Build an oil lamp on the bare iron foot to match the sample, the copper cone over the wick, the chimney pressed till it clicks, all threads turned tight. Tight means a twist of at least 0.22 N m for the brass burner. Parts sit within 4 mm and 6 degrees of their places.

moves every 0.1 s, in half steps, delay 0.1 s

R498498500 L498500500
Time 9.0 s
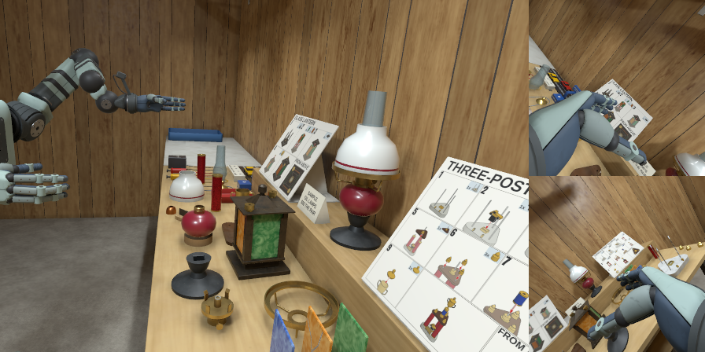C515 R408549398561502579579507439080t513490603i518589604m503590605r489590602e297562345 L427523536593497462462497407081t513510603i518411604m503411605r489410602e340495571

L493512506500504502500
L486530512501508504500
L481544517503512505500
L483546516504518507500
L485540514504520507500
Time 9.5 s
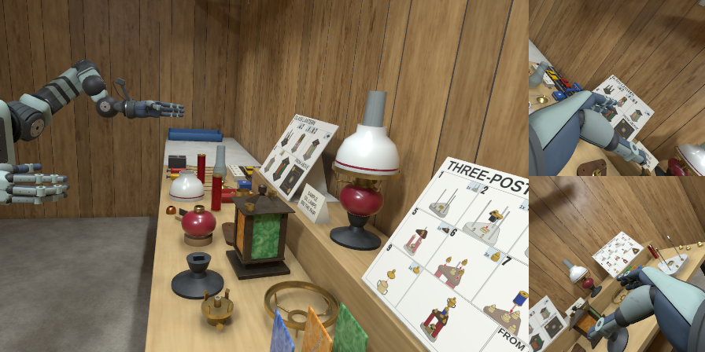C515 R408549398561502579579507439080t513490603i518589604m503590605r489590602e297562345 L425531538589502455455497411081t513510603i518411604m503410605r489410602e334513587

L482536512506522507500
L480542511508526508500
R498500499 L479552513511532510500e430676517
L478558518511536512500e426636499
L473570525515540513500e423606486
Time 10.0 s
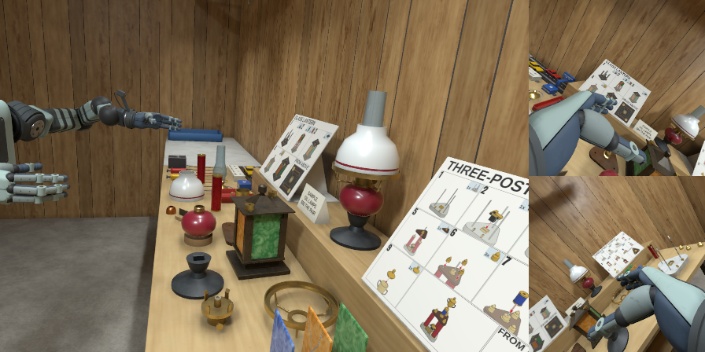C515 R408549398561502579579507439080t513490603i518589604m503590605r489590602e297562345 L420543541575513435435497424081t513510603i518411604m503410605r489410602e317555596

L469580526517548512500
L469588526520552514500
L469590526521552511500
L468590522521552509500
L468588522523552509500
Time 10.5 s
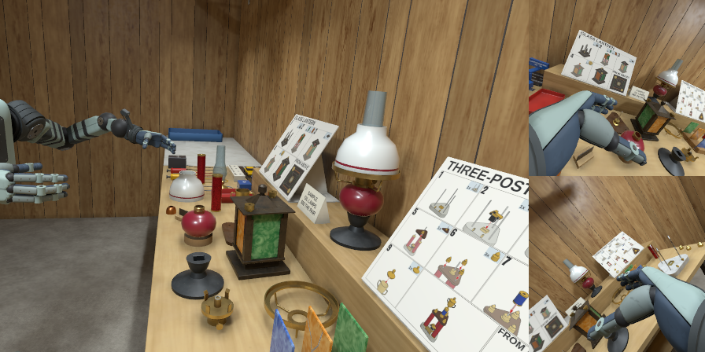C515 R408549399561502579579507439080t513490603i518589604m503590605r489590602e297562345 L411566547539532413409499459081t513510603i518411604m503410605r489410602e304569592

L470588522524552507500
L470586520524552505500
L469584518523550501500
L471580517522548499500
L473576517518540500500
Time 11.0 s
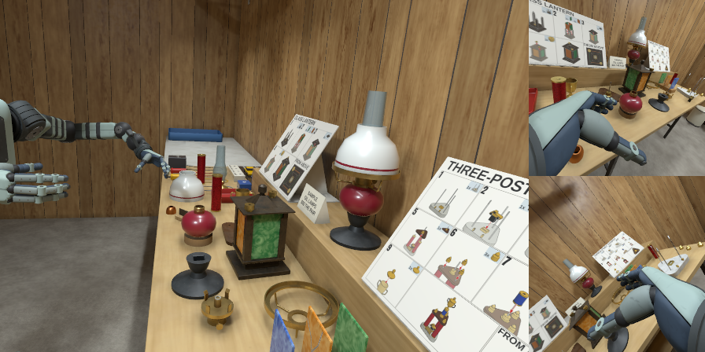C515 R408549399561502579579507439080t513490603i518589604m503590605r489590602e297562345 L402590552497551414400500503081t513510603i518411604m503410605r489410602e310560595

L477568516516530498500
L480556511510518498500
L483540508506510499500
L489522505
L494506501
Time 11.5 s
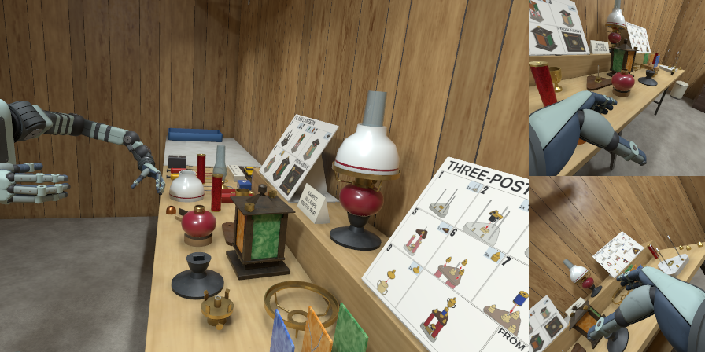C515 R408549399561502579579507439080t513490603i518589604m503590605r489590602e297562345 L398603555484557420402500519081t513510603i518411604m503410605r489410602e314555596

hold
hold
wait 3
L498496499
hold
hold
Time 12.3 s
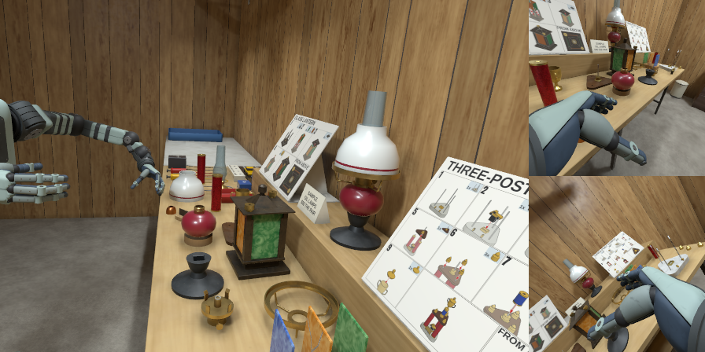C515 R408549399561502579579507439080t513490603i518589604m503590605r489590602e297562345 L397603555485557420402500519081t513510603i518411604m503410605r489410602e314555596

hold
B501499504
B506495516
B513489533
B519483550
B524479561
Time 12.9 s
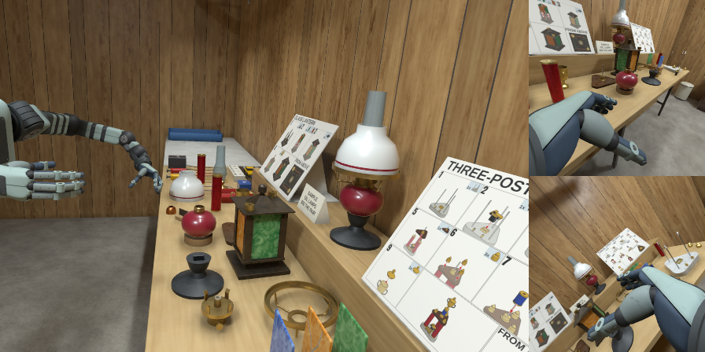C515 R417549405554502584584507446080t513490603i518589604m503590605r489590602e312562342 L394603560492557418401500510081t513510603i518411604m503410605r489410602e308555593

B526478566
B525479564
B521482555
B515486540
B508493522
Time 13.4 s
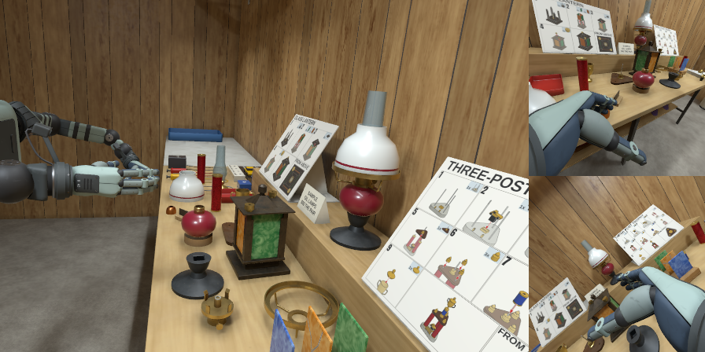C515 R441549421535502594593507465080t513490603i518589604m503590605r489590602e350562339 L386603568508557419401500490081t513510603i518411604m503410605r489410602e294555584

hold
hold
hold
hold
hold
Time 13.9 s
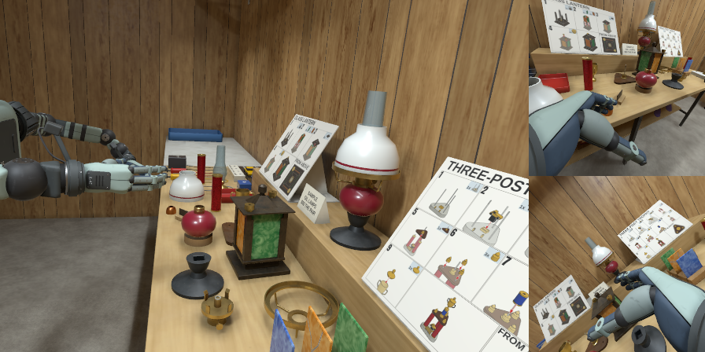C515 R441549423534502594594507466080t513490603i518589604m503590605r489590602e352562339 L384603569509557419401500489081t513510603i518411604m503410605r489410602e293555583

hold
hold
hold
hold
Ri499500500m500493500r500498500
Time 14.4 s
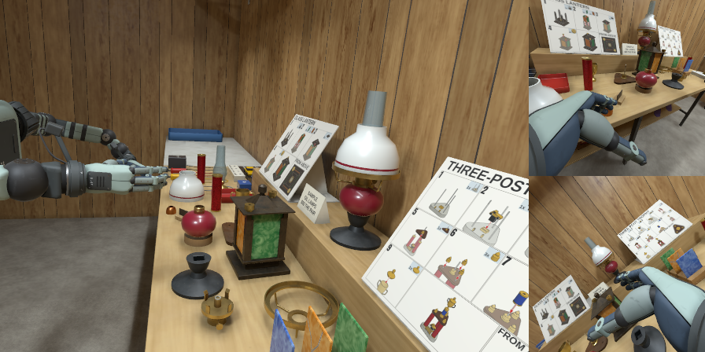C515 R441549423534502594594507466080t513490603i518589604m503590605r489590602e352562339 L385603569509557419401500489081t513510603i518411604m503410605r489410602e293555583

Ri497500500m500474495r500479500
Ri496500500m501455478r501454487
Ri496500500m502457461r502450465
Rm501474464r502467455
Rr501490469
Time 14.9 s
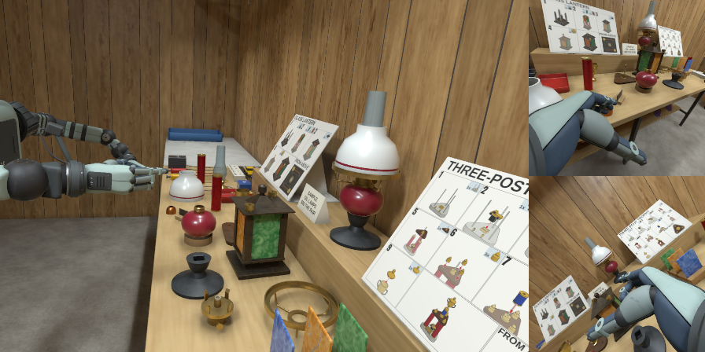C515 R441549423534502594594507466061t513490603i513588604m505538570r491535571e352562339 L385603569509557419401500489081t513510603i518411604m503410605r489410602e293555583

Rm501498492r501498486
Rr500500495
R499502502t500502501i500498501m500500499
R503512520t500505501i500494501
R505522540t500508501i500491501
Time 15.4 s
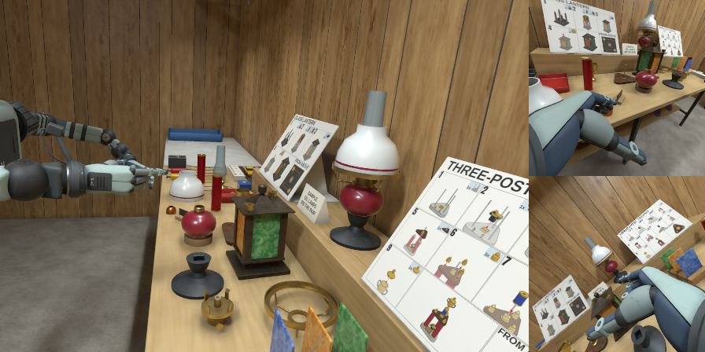C515 R442550424534502594594507466057t513491604i513585605m505536563r491534556e353561339 L385603569509557419401500489081t513510603i518411604m503410605r489410602e293555583

R507532556t500511501i500490500
R509538562t500510501i500490500
R512544567499500502500t500507499i500496500e619370541
R514548575497498503500t500505499i500496500e637390572
R513552589491494504500t500499500i500495500
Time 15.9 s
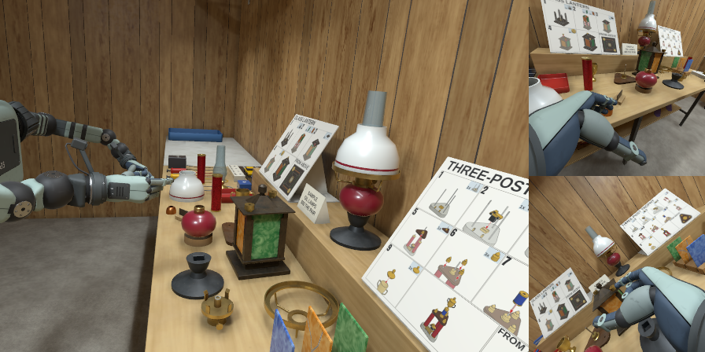C515 R445561441533505594594507466038t513504605i513573605m505536563r491534555e378536347 L385603569509557419401500489081t513510603i518411604m503410605r489410602e293555583

R515552595481488505500t500515500i501479498m500500498r500500498
R515550595474484504500t500501500i500499500m500501500r500499500
R514550593472482503500t500500499m500500501
R514550593470482503500t500498499i499508500m500500501r500500501
R516552593467482502500t500499500i500504500
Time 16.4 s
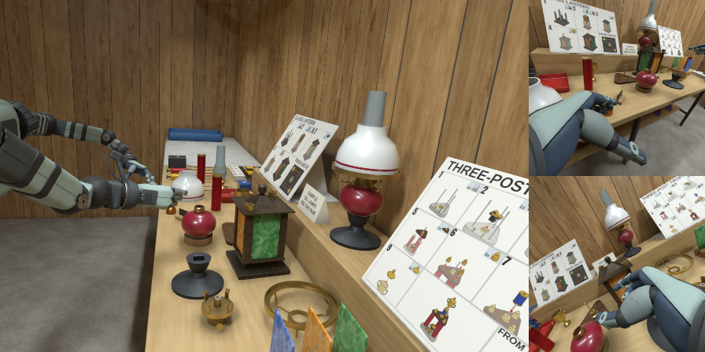C515 R449575467520526594598504478032t513508605i513569605m505537563r491533555e401524372 L385603569509557419401500489081t513510603i518411604m503410605r489410602e293555583

R517554595467482502500i500502500
R517552595469482501500
R515548589471484501500
R513546579475486500500
R509538564481490498500
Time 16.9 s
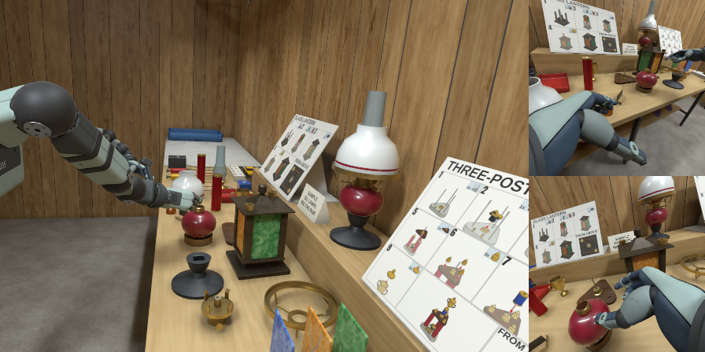C515 R453590491506551586600501493033t513508605i513570605m505537563r491534555e410520400 L385603569509557419401500489081t513510603i518411604m503410605r489410602e293555583

R505528546
R503516528496498499500
R500506510
hold
hold
